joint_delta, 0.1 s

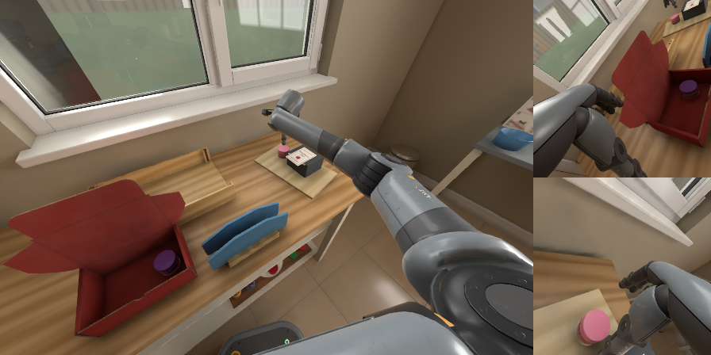R joints 64 38 -51 61 35 -69 61, 794 -258 137, 7 -2 -100, 91 -41 7, 96, tips 17 -11 122, 28 98 126, 6 104 125, -18 104 121. L joints -50 46 84 144 108 -86 -10, 263 451 275, 8 -1 -100, -96 27 -8, 96, tips 17 13 122, 29 -106 123, 6 -107 125, -18 -107 121. Torso joints 609. Base. Camera 129 -18 566, 69 -16 -71, -22 -97 0

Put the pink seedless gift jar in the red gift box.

R480490494493483522513492t500505501i500500499m500495500r500495500 Lt500500500
